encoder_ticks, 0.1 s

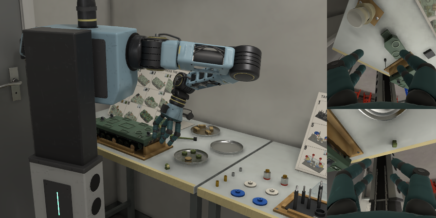R joints 81 79 -116 140 -91 67 2, 206 -197 886, -35 26 -90, -59 -81 -1, 38, tips 19 -27 131, 19 27 131, -19 27 131, -19 -27 131. L joints 72 50 -81 77 -90 92 -41, 493 298 911, -23 -9 -97, 38 -93 0, 70, tips 19 43 131, 19 -43 131, -19 -43 131, -19 42 131. Torso joints 737. Base. Camera -1081 -774 1449, 87 39 -30, 41 -91 0
2974,2950,730,3640,1010,2805,2066,38,19,-27,131,19,27,131,-19,27,131,-19,-27,131,2865,2617,1129,2925,1026,3096,1576,70,19,43,131,19,-43,131,-19,-43,131,-19,42,131,737,0,0,2048

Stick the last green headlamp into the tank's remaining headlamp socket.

2906,3022,675,3646,917,2740,2054,39,19,-27,131,19,27,131,-19,27,131,-19,-27,131,2866,2615,1129,2921,1025,3096,1575,70,19,43,131,19,-43,131,-19,-43,131,-19,43,131,738,0,0,2048
